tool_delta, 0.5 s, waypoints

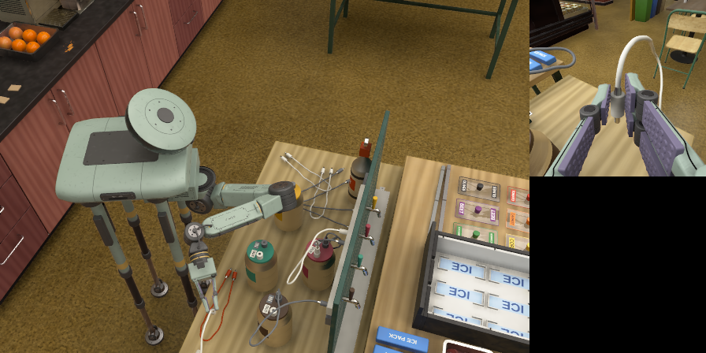R -230 1501 791, 26 34 -90, -96 4 -27, 16. Base. Camera 1822, -3 75 67, 100 4 0

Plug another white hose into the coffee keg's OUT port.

R509370504552526482484
